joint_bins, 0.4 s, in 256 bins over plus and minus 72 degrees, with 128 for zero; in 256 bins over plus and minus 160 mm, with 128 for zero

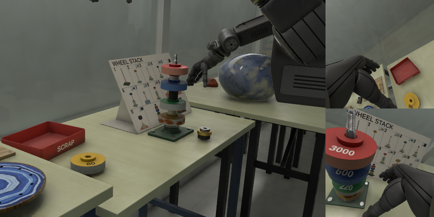R joints 49 106 -72 120 64 -35 73, 403 -456 936, 10 32 -94, 83 -55 -10, 81, tips 13 -7 104, 18 86 105, 3 86 106, -11 86 102, -23 84 88. L joints 136 3 -117 73 -72 68 -115, 566 -52 1225, 0 0 -100, -100 0 0, 81, tips 13 10 103, 18 -89 104, 3 -90 105, -11 -90 102, -24 -88 86. Torso joints 726. Base. Camera 112 876 1207, 29 -92 -27, -95 -31 5

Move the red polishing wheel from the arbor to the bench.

135 119 146 115 164 113 113 255 128 128 128 128 128 128 128 128 128 128 128 128 128 128 128 128 128 128 128 128 128 128 255 128 128 128 128 128 128 128 128 128 128 128 128 128 128 128 128 128 128 128
